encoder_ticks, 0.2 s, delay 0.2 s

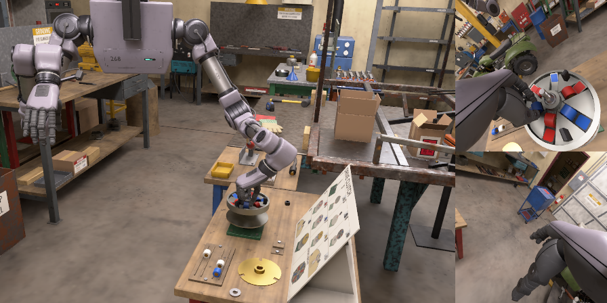R joints 24 16 127 -163 112 -169, 476 -198 399, 0 0 -100, 100 0 0, 96, tips 15 -12 123, 26 105 124, 5 106 125, -16 106 122, -40 102 103. L joints 15 28 79 64 -106 -102, 417 379 130, 0 0 -100, 23 97 0, 5, tips 15 -32 125, 22 -60 126, 5 -45 63, -12 -43 56, -28 -40 51. Torso joints 620. Base. Camera 1601 122 778, -92 14 -36, 14 99 4
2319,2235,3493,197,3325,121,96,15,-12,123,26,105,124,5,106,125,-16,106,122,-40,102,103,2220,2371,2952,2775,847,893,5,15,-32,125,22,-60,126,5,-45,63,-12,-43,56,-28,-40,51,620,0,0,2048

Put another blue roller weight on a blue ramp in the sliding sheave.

2319,2236,3493,198,3325,121,96,15,-12,123,26,105,124,5,106,125,-16,106,122,-40,102,103,2220,2367,2945,2769,851,887,7,15,-31,125,22,-61,126,5,-45,63,-12,-43,56,-27,-39,52,619,0,0,2048
